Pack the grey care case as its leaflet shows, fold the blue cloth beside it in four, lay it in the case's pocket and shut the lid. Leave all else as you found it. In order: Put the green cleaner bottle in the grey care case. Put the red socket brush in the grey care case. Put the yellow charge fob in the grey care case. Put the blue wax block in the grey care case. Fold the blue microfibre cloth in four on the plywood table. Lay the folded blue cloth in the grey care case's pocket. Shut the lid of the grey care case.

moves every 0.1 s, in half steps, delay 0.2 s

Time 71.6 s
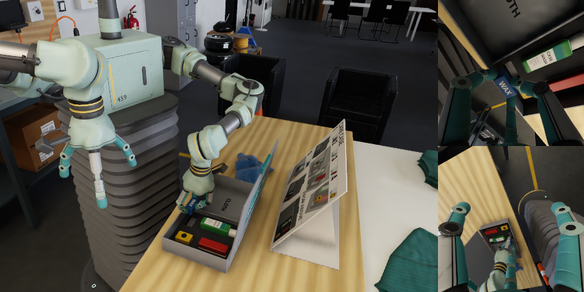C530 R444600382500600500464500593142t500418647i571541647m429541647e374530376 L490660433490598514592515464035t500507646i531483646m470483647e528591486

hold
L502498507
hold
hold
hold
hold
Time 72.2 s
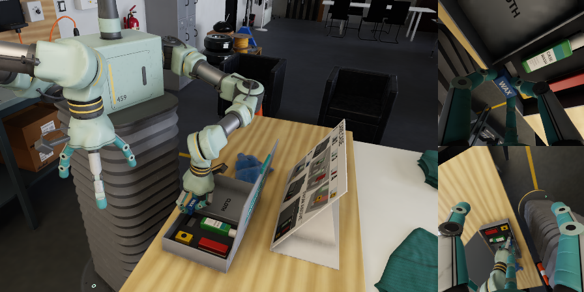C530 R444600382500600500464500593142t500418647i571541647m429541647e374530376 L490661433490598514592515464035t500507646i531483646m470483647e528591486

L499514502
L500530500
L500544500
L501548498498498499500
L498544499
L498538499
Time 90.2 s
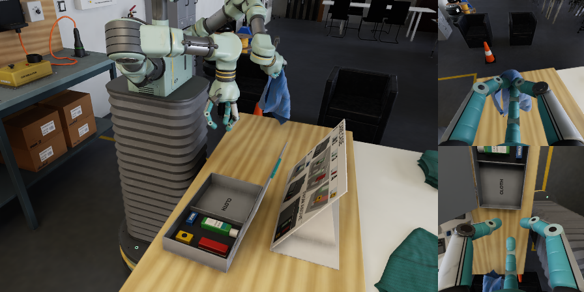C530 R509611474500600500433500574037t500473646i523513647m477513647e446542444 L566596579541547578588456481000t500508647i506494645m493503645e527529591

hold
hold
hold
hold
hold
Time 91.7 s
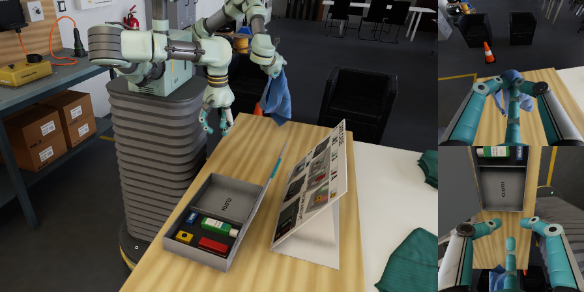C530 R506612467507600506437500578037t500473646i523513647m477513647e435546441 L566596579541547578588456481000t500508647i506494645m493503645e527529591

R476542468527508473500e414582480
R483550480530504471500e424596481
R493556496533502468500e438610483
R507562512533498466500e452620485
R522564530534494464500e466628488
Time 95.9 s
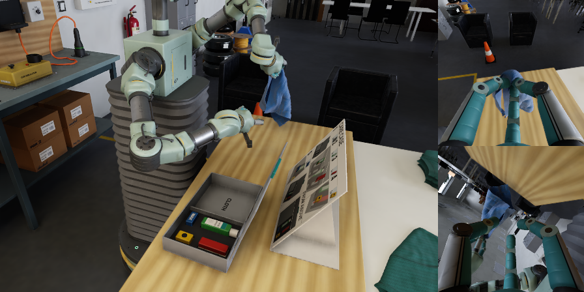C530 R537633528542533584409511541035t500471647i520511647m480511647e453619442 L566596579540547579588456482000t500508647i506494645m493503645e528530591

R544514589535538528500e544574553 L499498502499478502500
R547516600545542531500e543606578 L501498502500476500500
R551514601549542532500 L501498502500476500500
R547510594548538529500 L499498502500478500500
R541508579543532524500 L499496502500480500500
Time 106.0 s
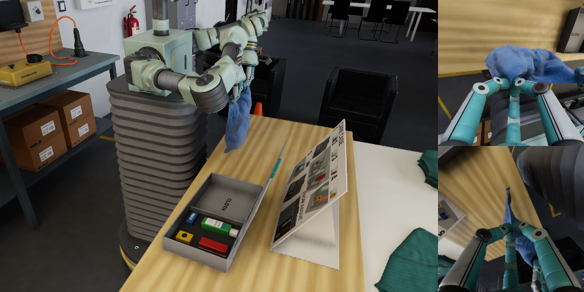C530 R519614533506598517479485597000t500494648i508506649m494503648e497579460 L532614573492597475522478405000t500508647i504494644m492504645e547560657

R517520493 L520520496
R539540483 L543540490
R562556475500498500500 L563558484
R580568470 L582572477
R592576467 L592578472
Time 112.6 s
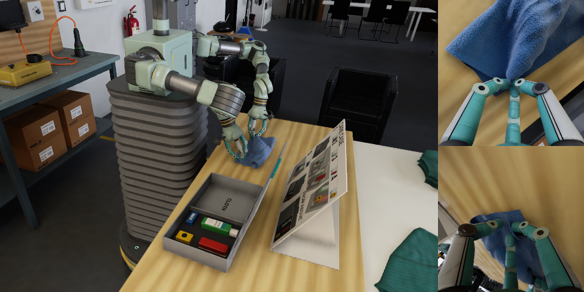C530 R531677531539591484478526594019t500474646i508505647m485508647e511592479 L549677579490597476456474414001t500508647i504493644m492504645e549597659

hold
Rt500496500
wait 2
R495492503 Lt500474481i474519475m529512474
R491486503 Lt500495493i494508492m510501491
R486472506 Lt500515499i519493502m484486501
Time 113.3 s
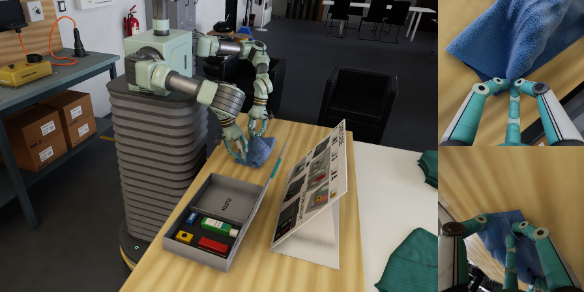C530 R531677531539591484478526594033t500455647i508505647m484509647e511592479 L549677579490597476456474414001t500508647i504493644m492504645e549597659

R481462507500498500500 Lt500527500i529488503m474480503
R479456506497492503500 L498496499t500528502i533485504m472479504
R479454506494482506500 L496492499i517491501m486486501
R484458504488462513500e503446503 L494482500t500506500i506497500m496493500e502498494
R489464503482444519500e502436501 L493468504502498501500m501498500e503476505
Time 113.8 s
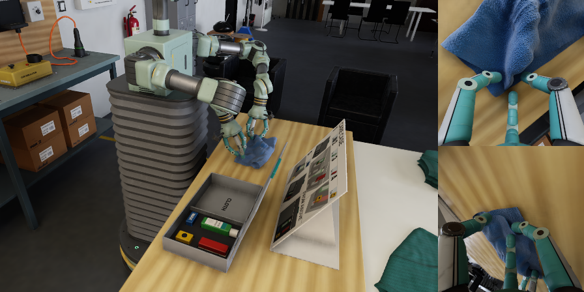C530 R529673532539591484477527594033t500455647i508505647m484509647e511589479 L549677579490597476456474414048t500532647i528484647m470488647e549597659

R494470500478428525500e499430504 L496442513506486502500i499500500
R498474499475418526500 L504418526510472503500
R503478503477412528500 L517394539518450503500
R510482507477410527500 L530376551524434503500
R519488512479408527500 L541364558529420502500
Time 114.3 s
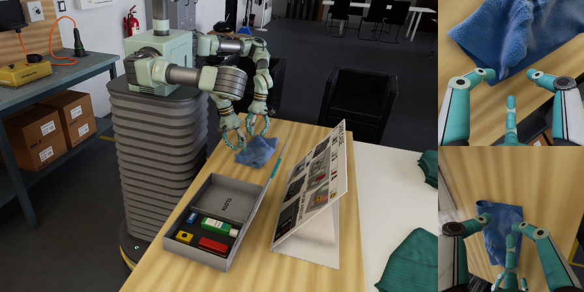C530 R527666533533593486442531575033t500455647i508505647m484509647e512577480 L549670581491597478461476411061t500538647i533481646m467481646e549591661

R528492517482406526500 L545360564529414502500
R535494521484406526500e507458531 L546364562527414500500
R539496522486406525500e509462538 L541376557526420497500
R542496526489404524500 L531402543520438496500
R542496526491404522500 L520430531514458496500
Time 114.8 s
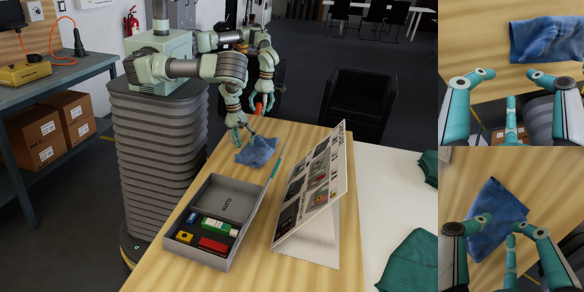C530 R531664536523597490406524522033t500455647i508505647m484509647e512567484 L557646592497600491510491401060t500538647i533481646m467481646e547575666

R543496524494404521500 L509460517507476498500
R541496523494404519500
R542496526496402520500
R542496526499402518500
R540498525501404517500 L497496497
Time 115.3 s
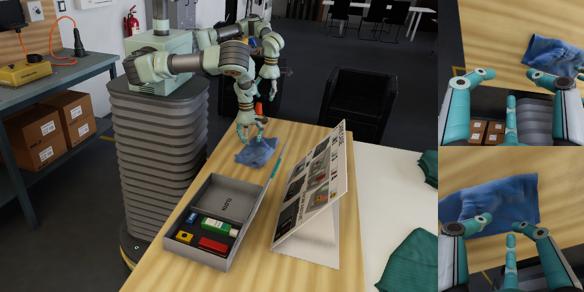C530 R539664541512599495409509460033t500455647i508505647m484509647e514562491 L562633599500600499538499408060t500538647i533481646m467481646e545566667

R537498522504410516500
R530498520502426513500
R521496513503444509500
R510496507503466505500
hold
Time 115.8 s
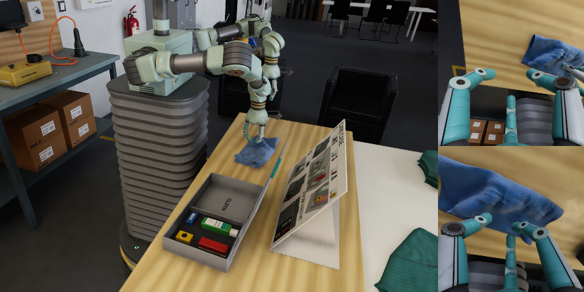C530 R547664546502600499448500415033t500455647i508505647m484509647e516564496 L562632599500600500539500408060t500538647i533481646m467481646e545566667

R500498500500492500500
R498498499
hold
hold
hold
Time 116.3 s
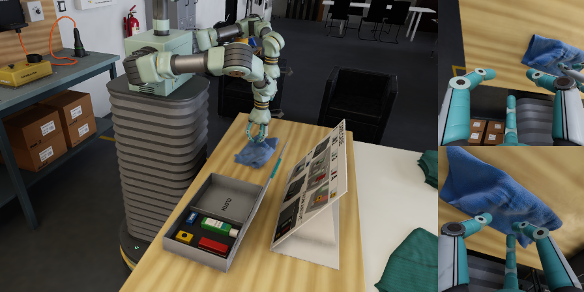C530 R549664547500600500461500408033t500455647i508505647m484509647e517565498 L562632599500600500539500408060t500538647i533481646m467481646e545566667

hold
hold
R495498496
hold
R497498497
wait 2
R498520499500504500500
R499544502500506500500
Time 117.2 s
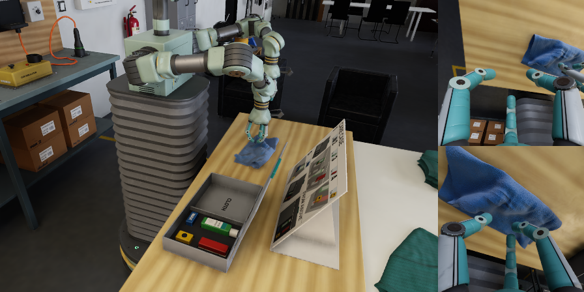C530 R549664546500600500462500408033t500455647i508505647m484509647e517565497 L562632599500600500539500408060t500538647i533481646m467481646e545566667

R499568502500510500500
R502574501501510498500 L499498498
R502564501
R500546500
R498526499
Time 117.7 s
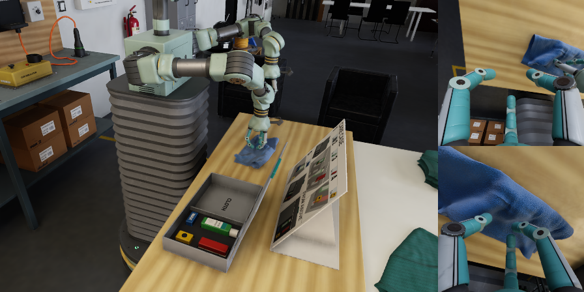C530 R549674547500600500457500410033t500455647i508505647m484509647e519571499 L562632599500600500539500408060t500538647i533481646m467481646e545566667

hold
hold
L496496499
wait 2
Rt500519500m508496500
Rt500510504
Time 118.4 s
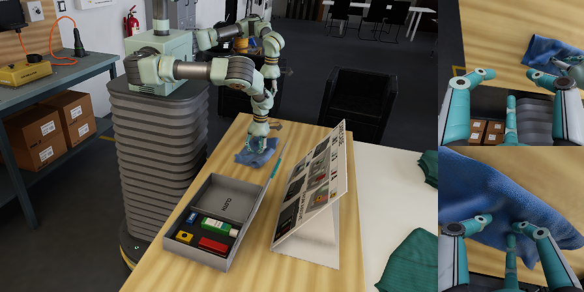C530 R550679547500600500457500410033t500455647i508505647m484509647e519576500 L562632599500600500539500408060t500538647i533481646m467481646e545566667

Rt500511504
Rt500514501
Rt500518499m501499500
Rt500520496
Rt500515497
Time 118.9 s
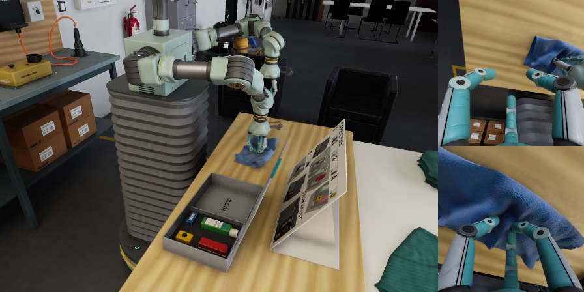C530 R550678547501600501457501410017t500470651i508505647m491506647e519576499 L562632599500600499539499408060t500538647i533481646m467481646e545566667

hold
hold
hold
hold
R495502496i496496500m504497500
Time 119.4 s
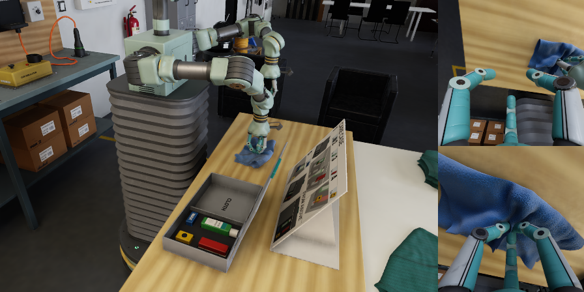C530 R550678547501600500457501410005t500489648i508506647m492506647e519576499 L562632599500600500539500408060t500538647i533481646m467481646e545566667

R495500496499500502500
R495486496i495496499
R495468496i494495499m500499499
R494436498i494495499
R496406499t500516492i485490489m515490490
R496384499t500527484i473483475m529483478
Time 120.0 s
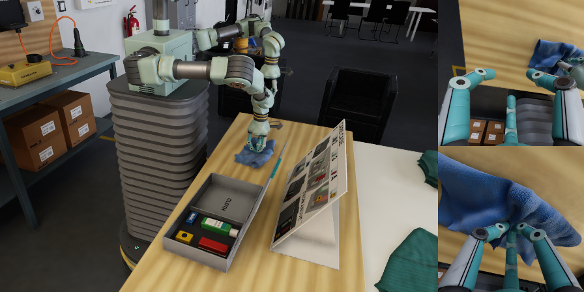C530 R550676547500600500457500410003t500488649i505505649m493505647e519575499 L562632599500600500539500408060t500538647i533481646m467481646e545566667

R495376496t500534475i465478461m536478465
R491380487i465477463
R486392471499500502500t500533476
R474414440499498502500m535479466e459436450
R463436409499496502500
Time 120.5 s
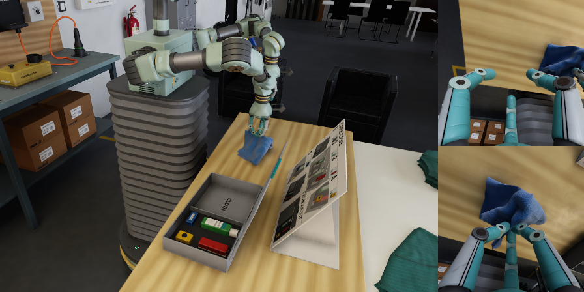C530 R549655546500600500457500410000t500490648i504506648m494504646e515561496 L562632599500600499539500408060t500538647i533481646m467481646e545566667

R453456381500496500500
R447470367500494500500
R443476357500494500500
R441478357500494500500
R443478359500494500500e408508384
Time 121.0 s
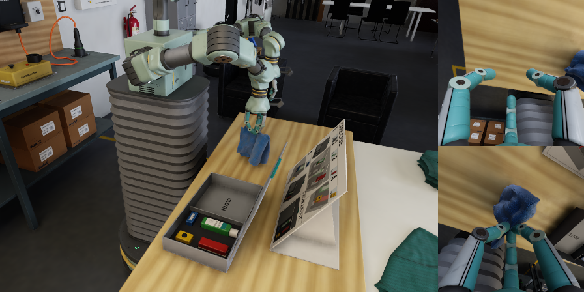C530 R542644527500600500459500409000t500490648i504506648m494504646e505550482 L562632599500600500539500408060t500538647i533481646m467481646e545566667

R446480368499494502500e409526388
R456484392e421530409
R466490419
R479492452500498500500
R488494478
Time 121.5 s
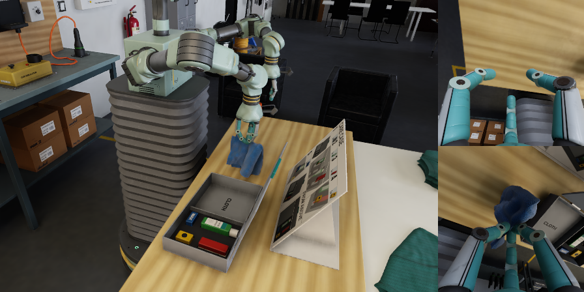C530 R532641502499600500462500407000t500490648i504506648m494504646e487551459 L562632598500600500539500408060t500538647i533481646m467481646e545566667

hold
hold
R498498499498500499500
hold
hold
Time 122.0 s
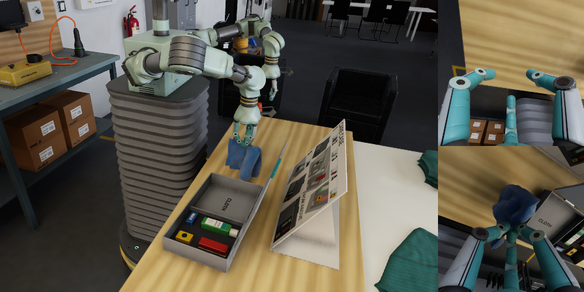C530 R531640497500600500463500407000t500490648i504506648m494504646e482552455 L562632599500600500539500408060t500538647i533481646m467481646e545566667

hold
R493502489502498501500
R487510473504496499500e479526473
R475522444509494497500e451548447
R466532419512490493500e422562428
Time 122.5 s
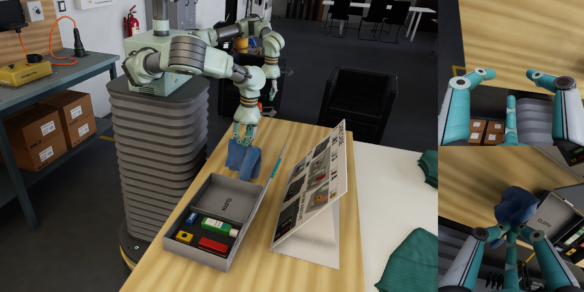C530 R530641496500600500464500407000t500490648i504506648m494504646e482552455 L562632599500600500539500408060t500538647i533481646m467481646e545566667

R458540399517490491500e397580418
R454548390522490490500e385584423
R454552390524494489500
R456554392527498487500
R456556399529500488500
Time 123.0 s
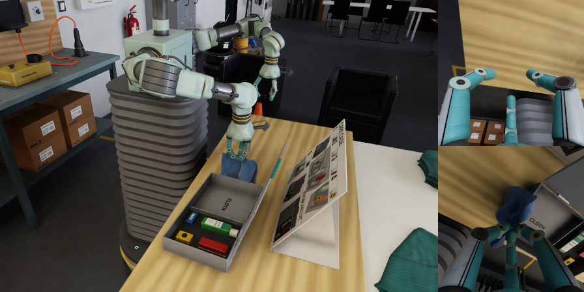C530 R524648480504599511469511405000t500490648i504506648m494504646e467563442 L562632598500600500539500408060t500538647i533481646m467481646e545566667

R460556404529500486500
R462558411529500486500
R465558416529500488500
R467554423524500491500
R470548428519500491500
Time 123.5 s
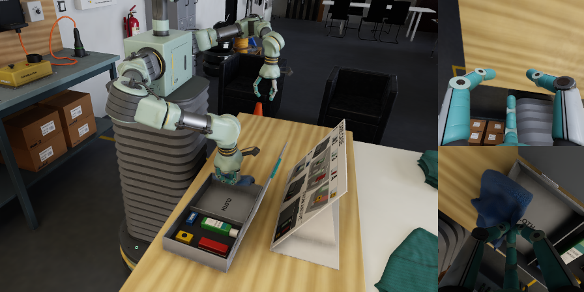C530 R517659461512595530472532410000t500489648i504506648m494504646e446577434 L562632598500600500539500408060t500538647i533481646m467481646e545566667

R472540435
R474534442503500497500
R483530461498500499500
R491528481495500503500
R499526504493500502500
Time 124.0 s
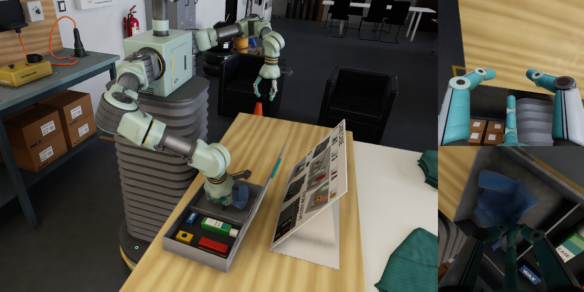C530 R511668448516591539473542413000t500489648i504506648m494504646e438584432 L562632598500600500539500408060t500538647i533481646m467481646e545566667

R507524519491500503500
R507520525
R506514523
R502508515498500501500
hold
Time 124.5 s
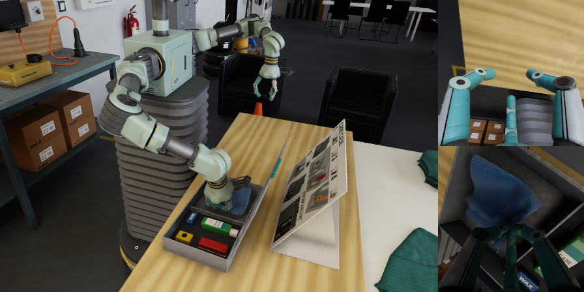C530 R512674448514592536473538412000t500489648i504506648m494504646e441586433 L562632598500600500539500408060t500538647i533481646m467481646e545566667

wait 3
R499496502
Rt500528480i470479469m530482472
Rt500505493i493492489m508495491
Rt500479499i523510499m479512501
Rt500473499i532516500m468518501
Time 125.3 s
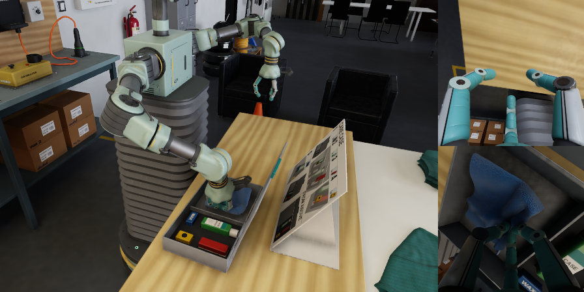C530 R512675450514593535472537411000t500489648i504506648m494504646e442586433 L562632598500600500539500408060t500538647i533481646m467481646e545566667

Rt500468500i534519501m467520502
Rt500483500i520511500m481511500
Ri508504500m493504500
hold
hold
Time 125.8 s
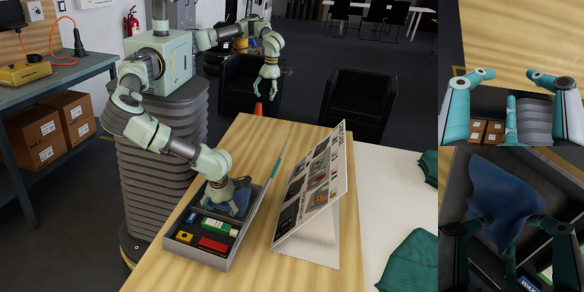C530 R512675450514593535472537411070t500457646i536521646m463522646e442586433 L562632598500600500539500408060t500538647i533481646m467481646e545566667

hold
R498496501
R498494501
R497484497e502490499
R494470492e498486501
R493454488e492482500
R491442483e484480499
R496426478496504501500e484476499
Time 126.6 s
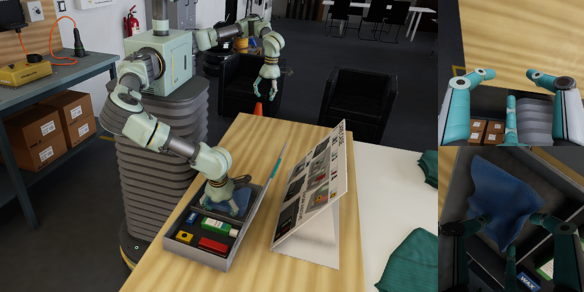C530 R512672449514593535473537411073t500456647i538522647m461522647e441585433 L562632598500600500539500408060t500538647i533481646m467481646e545566667

R504408474494510500500e485470500
R517388472489518501500e489464501
R529370467485524500500e495456503
R538358466482530499500e503448505
R543350463480532498500
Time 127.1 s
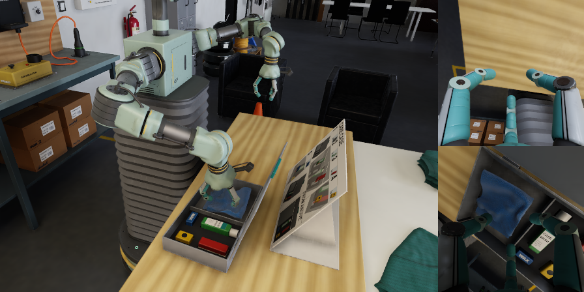C530 R513657443515594531467534412073t500456647i538522647m461522647e437580432 L562632598500600500539500408060t500538647i533481646m467481646e545566667

R544350459480534498500
R546350453480536496500
R548354446479536494500
R549356442480538492500
R555370444480536492500
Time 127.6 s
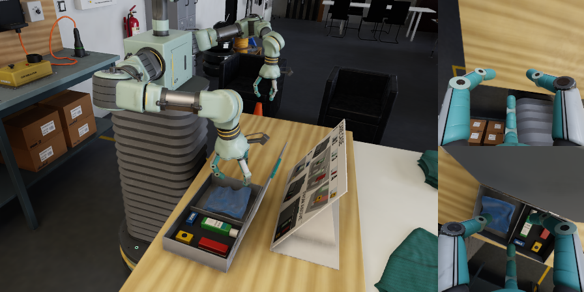C530 R522629434522596514449524417073t500456647i538522647m461522647e438570434 L562632598500600500539500408060t500538647i533481646m467481646e545566667

R563392450482536490500
R577432467482534490500
R595478485484532491500
R597512498486526491500
R582528504490520493500
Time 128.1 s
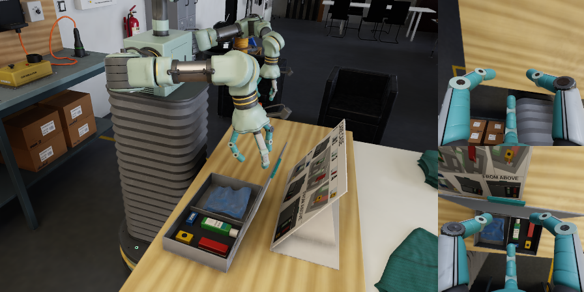C530 R534608424529596496431518429073t500456647i538522647m461522647e446559437 L562632598500600500539500408060t500538647i533481646m467481646e545566667

R556524507494512494500
R529514507
hold
hold
hold
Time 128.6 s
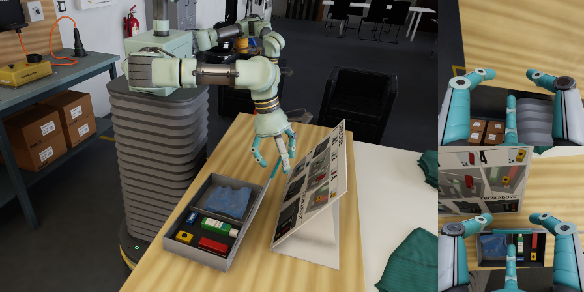C530 R548612424531594488425517436073t500456647i538522647m462522647e458559440 L562632598500600500539500408060t500538647i533481646m467481646e545566667

hold
hold
R499496502
R498498501
R493512502e502502501
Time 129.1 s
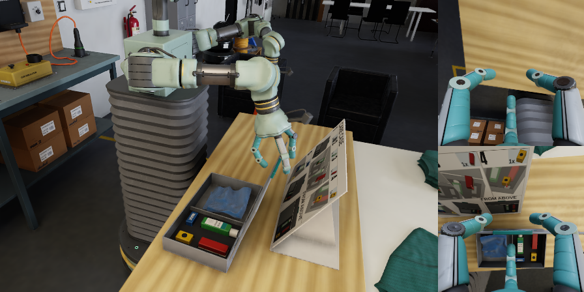C530 R548613424532594488425517436073t500456647i538522647m462522647e459559440 L562632598500600500539500408060t500538647i533481646m467481646e545566667

R489532503
R480558502499502498500
R472576504
R452564513
R430540523
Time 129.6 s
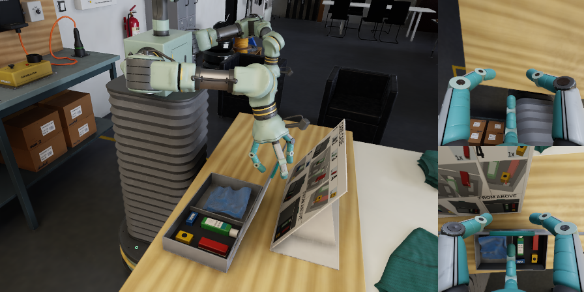C530 R546618424532594487425517437073t500456647i538522647m462522647e457560439 L562632598500600500539500408060t500538647i533481646m467481646e545566667

R408512535
R390498544t500501500
R383496548
R380502549
R382510550
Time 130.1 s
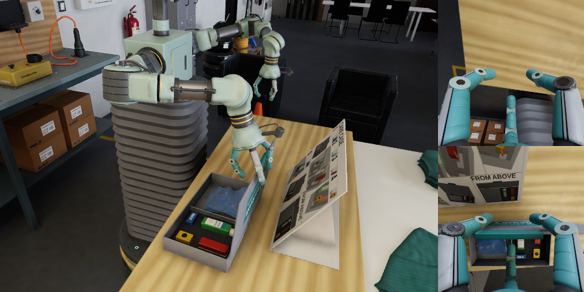C530 R532625429533594487424517437073t500456647i538522647m461522647e444566435 L562632598500600500539500408060t500538647i533481646m467481646e545566667

R385520548
R389534548
R394548545
R404564542
R414578536
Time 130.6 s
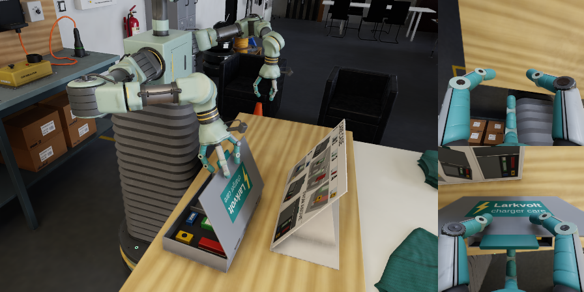C530 R509629438533594487424517437072t500456647i538522647m461522647e422575433 L562632598500600500539500408060t500538647i533481646m467481646e545566667

R428584530m501499500
R442586526
R454582521
R461580517m501499500e477512506
R468576515
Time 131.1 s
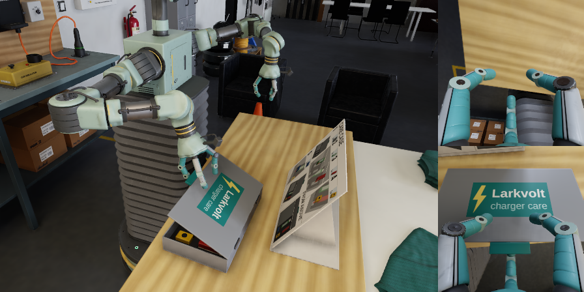C530 R494644444533594487424517437072t500456647i538522647m461522647e407587435 L562632598500600500539500408060t500538647i533481646m467481646e545566667

R475570513
R483562509m501500499
R485552508
R478538510
R469524513
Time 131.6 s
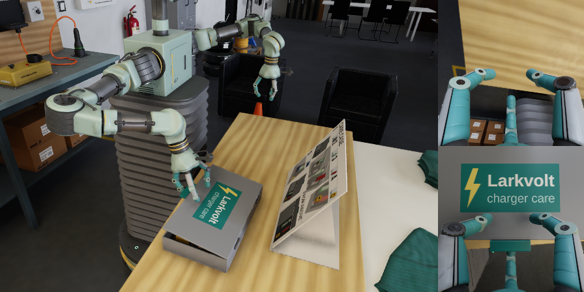C530 R489659446532594487424517437072t500456647i538522647m462522647e403589437 L562632598500600500539500408060t500538647i533481646m467481646e545566667

R461514517
R461510517
R471512514m499500500
R483516509m499500501e501490498
R492516506
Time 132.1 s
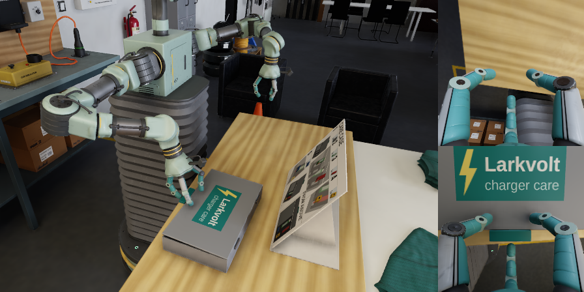C530 R484664448533594487424517437072t500456647i538522647m463522646e399591438 L562632598500600500539500408060t500538647i533481646m467481646e545566667

R494516505i498501500
R494516505i497502500
hold
R495514503503500505500i496502501
hold
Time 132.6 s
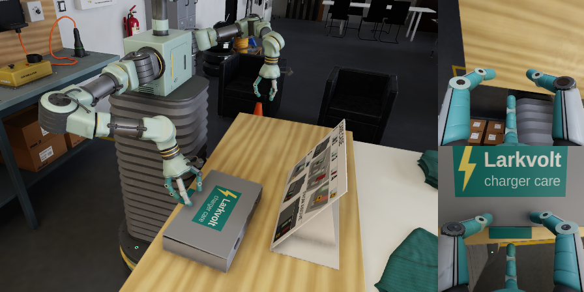C530 R483665448534593486425518437073t500456646i540521646m462522647e398590439 L562632599500600500539500408060t500538647i533481646m467481646e545566666

Ri495502501
hold
R493514502i494502501
R491524503504500507500t500499501i494503501
R488534505505500510500i493503501
R488536505
R488532505i492503501
R489526503505500510500t500500501
